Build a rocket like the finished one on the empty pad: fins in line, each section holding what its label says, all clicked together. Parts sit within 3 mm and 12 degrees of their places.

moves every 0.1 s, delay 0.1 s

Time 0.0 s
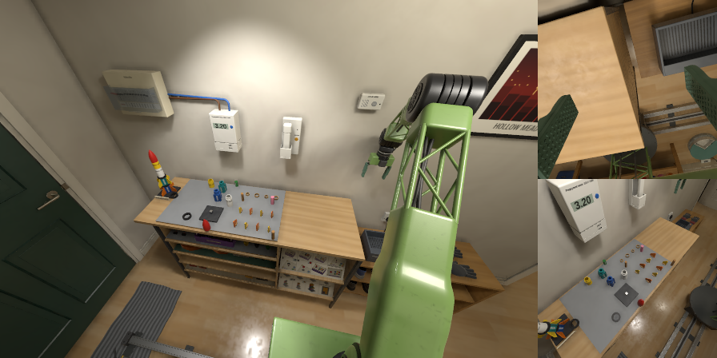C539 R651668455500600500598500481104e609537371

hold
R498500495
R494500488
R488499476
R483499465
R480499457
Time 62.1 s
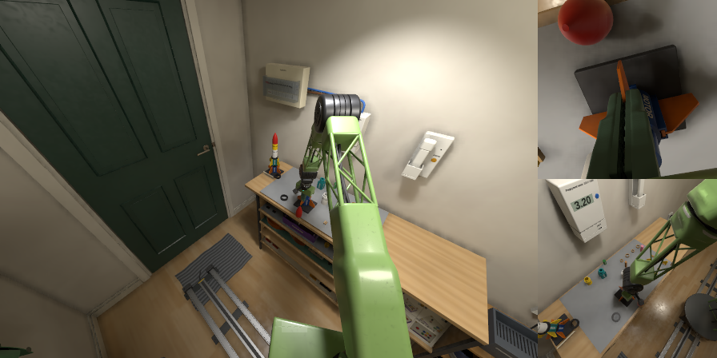C539 R553719453500600500427500569001e551555397

R500507500
R500506500
R500506500
R500506500
R500506500
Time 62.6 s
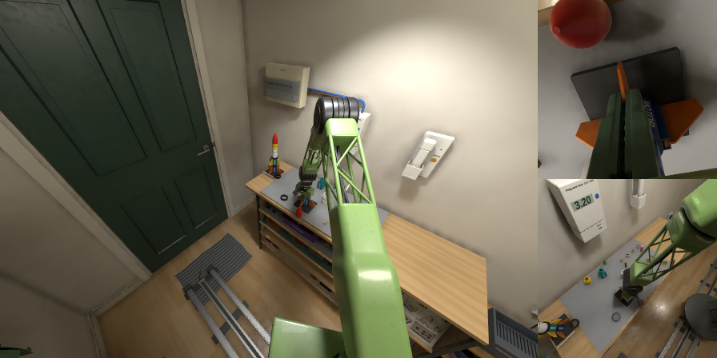C539 R553722453500600500427500569001e551557399

R500505500
R500505500
R500505500
R500504500
hold
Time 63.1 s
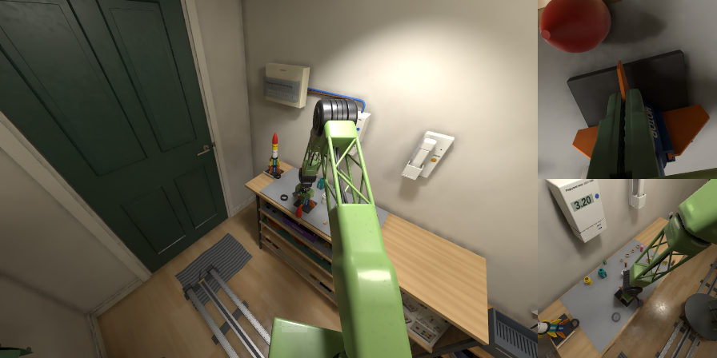C539 R553725453500600500427500569001e551560400

hold
hold
R500501500500499500510
R500501500500499500508
R500500500500500500500
hold
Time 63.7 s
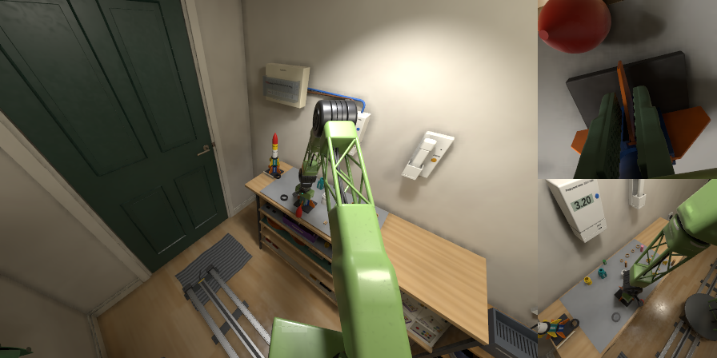C539 R553726453500600500427500568015e551560400

hold
hold
R500491500
R500481500
R500468500
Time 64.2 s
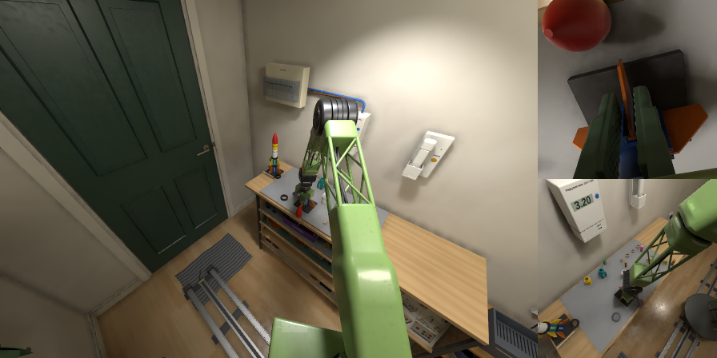C539 R553723453500600500427500568014e551559399

R502461500500501500500
R509463500500505500500
R518471502500510500518
R531482504499517500500
R541491505499523500500
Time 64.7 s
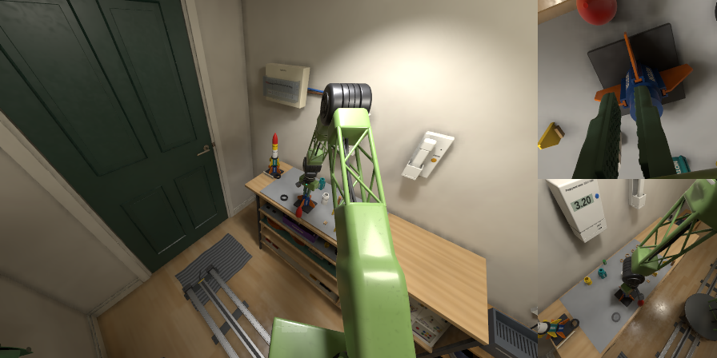C539 R558706454500600500435500576019e554546392

R546497505500526500500
R547501505500526500500
R547503505500526500500
R547505506500526500500
R547505505500526500500
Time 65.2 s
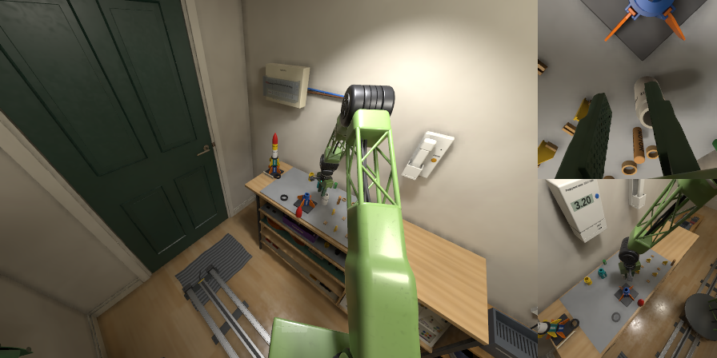C539 R583705456500600500477500597032e570547391

R547504505500526499500
R547504505500527499500
R547504505500526500500
R544504504500524500500
R539503504500522500500
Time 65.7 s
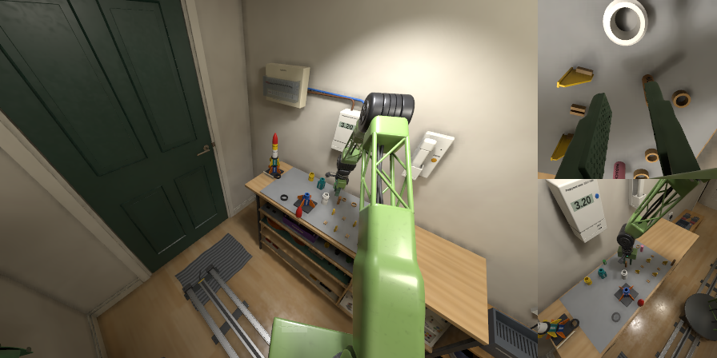C539 R606707459500600499522501598032e587553390

R529502504501516499500
R519502502500511499500
R509501501
hold
R500500500501500500500
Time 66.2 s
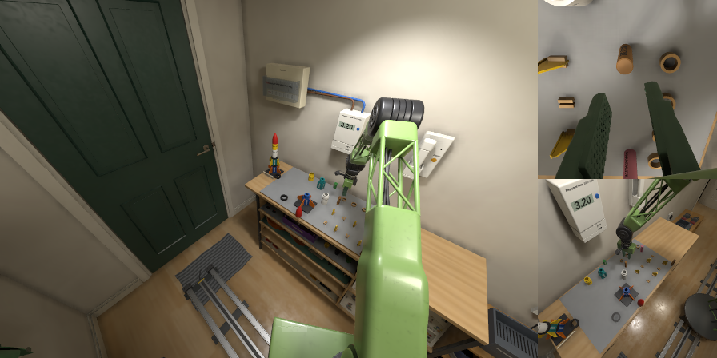C539 R620708460500600499547501588032e596556390

hold
hold
R497507502
R494515503
R493523504
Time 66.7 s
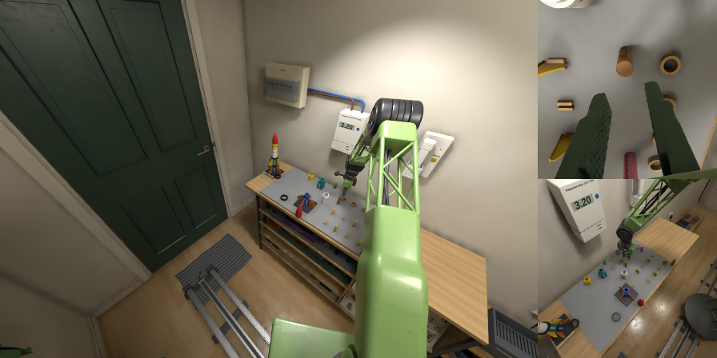C539 R619710460500600500547500588032e596557391

R493525504
R496522503
R499517501
R500508500
hold
